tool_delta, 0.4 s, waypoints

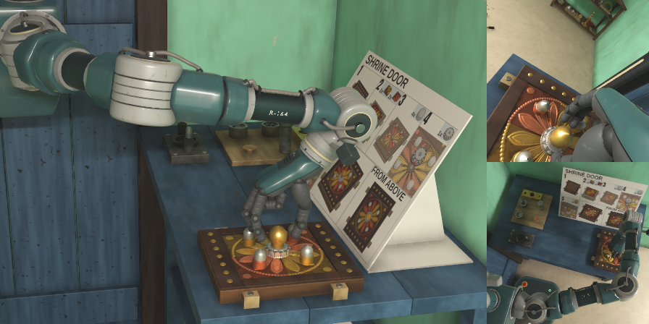R 75 589 1180, 0 100 0, -100 0 -7, 41, tips 15 19 124, 24 75 126, 6 75 125, -10 40 66, -21 39 60. Base. Camera 653, 1 37 93, 100 -3 0

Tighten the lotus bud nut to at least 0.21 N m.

R502501502500501492501t500500501i500501500m500500500r500500500l500500500 B500500500
